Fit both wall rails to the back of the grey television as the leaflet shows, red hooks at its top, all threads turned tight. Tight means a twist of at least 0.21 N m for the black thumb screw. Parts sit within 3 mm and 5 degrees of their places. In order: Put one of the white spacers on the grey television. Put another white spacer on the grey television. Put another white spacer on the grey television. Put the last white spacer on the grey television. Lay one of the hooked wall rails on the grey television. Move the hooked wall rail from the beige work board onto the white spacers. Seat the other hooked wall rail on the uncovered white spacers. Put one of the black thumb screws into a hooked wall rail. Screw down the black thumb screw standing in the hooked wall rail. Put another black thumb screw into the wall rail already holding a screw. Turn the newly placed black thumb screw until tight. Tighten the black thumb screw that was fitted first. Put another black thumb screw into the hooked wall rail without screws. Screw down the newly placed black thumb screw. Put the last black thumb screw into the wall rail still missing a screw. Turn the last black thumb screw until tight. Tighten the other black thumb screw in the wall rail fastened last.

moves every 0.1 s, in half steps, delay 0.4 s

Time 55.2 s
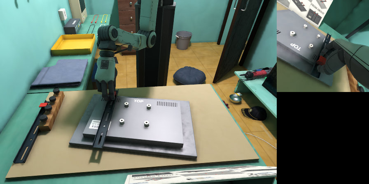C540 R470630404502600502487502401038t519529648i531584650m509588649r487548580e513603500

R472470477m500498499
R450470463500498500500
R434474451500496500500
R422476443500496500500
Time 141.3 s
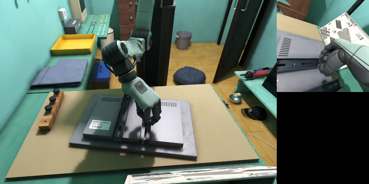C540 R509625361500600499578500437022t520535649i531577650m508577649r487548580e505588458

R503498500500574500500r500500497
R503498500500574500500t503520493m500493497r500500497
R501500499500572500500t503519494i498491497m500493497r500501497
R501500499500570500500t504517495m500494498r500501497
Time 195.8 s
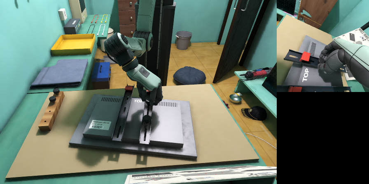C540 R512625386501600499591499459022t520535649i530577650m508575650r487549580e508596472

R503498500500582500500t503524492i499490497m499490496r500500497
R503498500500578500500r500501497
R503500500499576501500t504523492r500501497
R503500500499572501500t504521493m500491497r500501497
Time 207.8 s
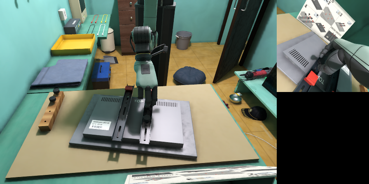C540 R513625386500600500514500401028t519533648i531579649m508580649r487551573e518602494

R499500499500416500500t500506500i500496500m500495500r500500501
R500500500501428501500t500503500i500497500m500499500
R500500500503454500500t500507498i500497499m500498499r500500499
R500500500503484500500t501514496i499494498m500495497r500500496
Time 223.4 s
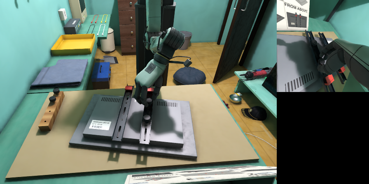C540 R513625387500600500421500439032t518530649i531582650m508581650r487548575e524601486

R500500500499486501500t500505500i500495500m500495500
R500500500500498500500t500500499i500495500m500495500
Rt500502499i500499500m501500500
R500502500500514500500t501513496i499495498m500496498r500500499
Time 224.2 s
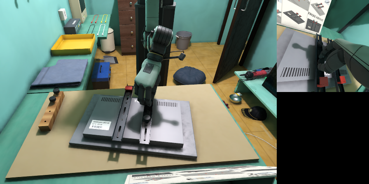C540 R513625386500600500445500416021t520535649i531575650m509576650r487548579e521602493

R497500500501568499500t511534486m499483492r500500497
R497498503503558500500t514534486m499482492r500501497
R497498503501532501500
Rt516534486r500501497
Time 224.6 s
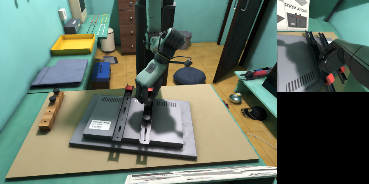C540 R513625386500600499415500448016t513539648i531572649m508576650r487548575e524601487

hold
R499498504501502499500t517535486r500501497
hold
Rt518535485m498481491r500501498
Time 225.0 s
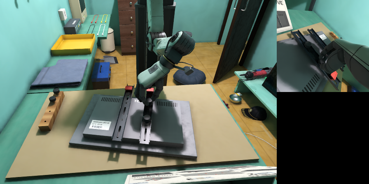C540 R513625386500600499402499478015t512539647i531571649m508576650r487549572e527598477

R497498503500500500500t512522493i498492497m499488495r500501500
R497500503500496500500t502504499i500498499m500498499r500500501
R497500503500492500500t499500500i500501500m501501500r500499501
R499500501501490499500t500499500m501501500
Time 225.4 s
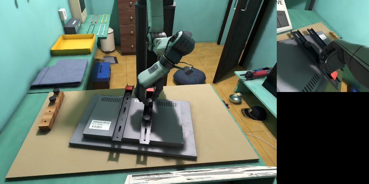C540 R513625386500600500402500478015t512539648i531572649m508576650r486550568e527598477

R499500501501486499500i499500500m501501500
R499500501500482500500t500500499i499500500m500501500
R499500501500476500500t500497500i500503500m500504500
R499500501500470500500t503493500i500507500m500506500r500499505
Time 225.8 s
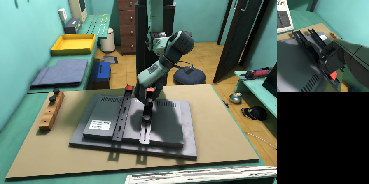C540 R513625386500600499403500474019t512537648i532574650m508577650r487550569e526598478

R499500501500464500500t506494501i499508500m500504500r500499507
R501500501500458500500t505497501i499504500m500501500r500499507
R500500500500456500500t503500500i500501500m500498500r500500506
R500500500500454500500t502501500r500500504
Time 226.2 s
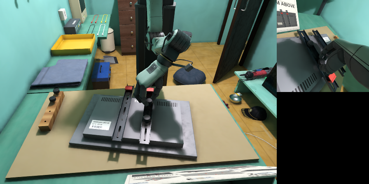C540 R513625386500600500409500459024t512535648i531576650m508580650r487550569e525599481

R500500500499456499500t502504500i500498500m500498500
R499500501499462499500t501505500i500496500m500495500r500500501
R499500501499470499500i500496500
Rt500504500i500496500m500495500
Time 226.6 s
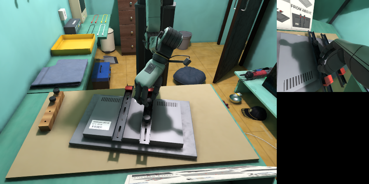C540 R513625386500600501427500432032t518530648i531582650m508582650r487548578e523601488

R500500500500500500500i500496500m500495500
Rt500499500i500496500m500498500
R500500500500514500500t500498500i500495500m499500500
R500502500500540500500t501505499i500499500m500497499
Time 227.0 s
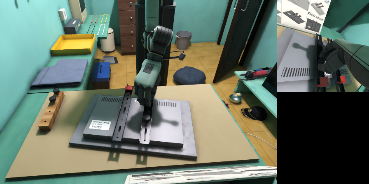C540 R513625387500600500447500415023t519535649i531578650m508577650r487549580e521602493

R503502500500560500500t502519495i499493497m499490496r500500498
R503500500500566500500t503532489i497486495m499485493r500500496
R501498499501568501500t505535486i497483494m499482492
R500498500501568501500m499481491r500500496
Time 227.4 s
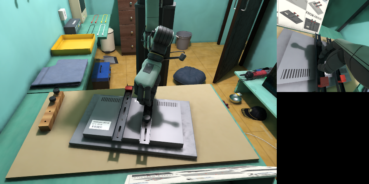C540 R512625386500600500439500420022t519534649i531574650m508576650r487549580e521602493

R499498501501558501500t511533487i497486494r500500497
R497498503500530500500t513533487m499480491r500500497
R499498504501508499500t516533487i497488495r500501497
R499498504501502499500
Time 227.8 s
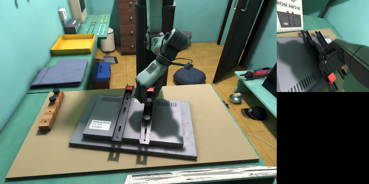C540 R513625386500600500409500460016t513538648i531571649m508575650r487549576e525600483

Rt517533487m498479490r500501497
hold
Rt511521494i498493498m499487495
R499498504500498500500t502503500i499498500m501498500r500500501
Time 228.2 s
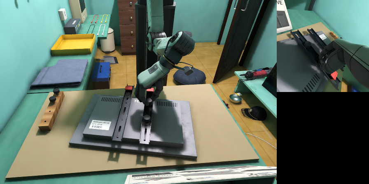C540 R513626386500600499402500478015t511539647i531570649m509576650r487549572e527598477

R499498501500494500500t500499500i499500500m502501500r500500502
R499498501501490499500i500500499m501501500
R500500503501488499500t500500499i500500499m501501499
R501500501500486500500t500500499i500500499m500501499
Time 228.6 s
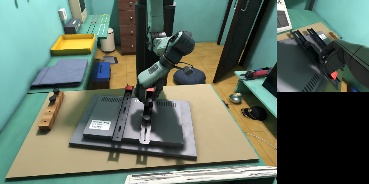C540 R513625386500600500402500478015t511539647i532571649m507575650r487550569e527598477

R500498500500482500500t500496500i499502500m500504500
R499494501500478500500t504491501i499508500m500508500r500499504
R500490500500474500500t506492501i499511500r500499506
R501484499500466500500t506496501i499508501m500503500r500499506
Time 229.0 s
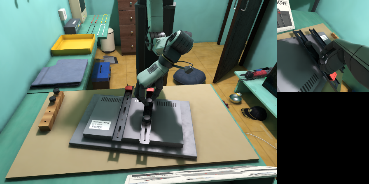C540 R513625386500600500404500471020t511537647i532574649m508577650r486550571e526599478

R498480493500460500500t504499501i500503501r500499504
R495482479499456499500i500499501m500499500
R494486459499454499500i500499500r500500502
R491492438500456500500t501500500
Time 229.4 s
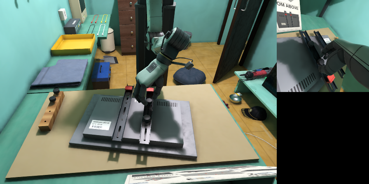C540 R513624386500600500411500454036t516529648i531583649m508585650r487549576e525600482

R487496424500458500500
R487498421499462499500
R489498431497468500500
R492498452497478500500
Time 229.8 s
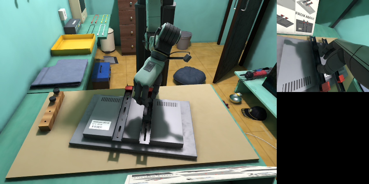C540 R512620380500600500432500427037t518528649i531584650m508584650r487548579e523600483

R494498473497488500500
R497500489
R500500497499500499500
hold
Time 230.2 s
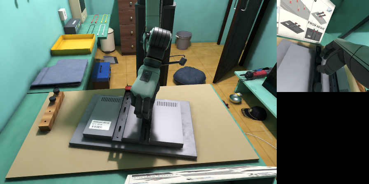C540 R509620364500600501454500411037t519528649i531584650m508584650r487548580e520597473

hold
R503508500t500502500m500499500
R503518500t501506499i500498500m500497499r500500499
R503522500t500502500i500499500m500499500r500500499
